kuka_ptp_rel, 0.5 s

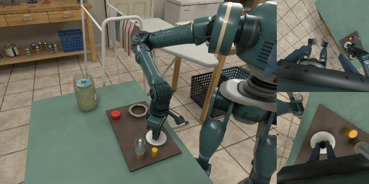R joints -2 74 -22 123 -118 80 -48, 304 -355 30, 0 -1 -100, 100 -5 0, 20. L joints 122 8 -86 90 -58 97 -94, 350 -44 402, 0 0 -100, 0 -100 0, 110. Torso joints 411. Base. Camera 794 -226 598, -75 -32 -58, -40 92 1

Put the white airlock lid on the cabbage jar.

R: PTP_REL {A1 -1.47, A2 9.15, A3 5.25, A4 3.14, A5 9.10, A6 -1.68, A7 0.52}
R: GRIP(0.3)
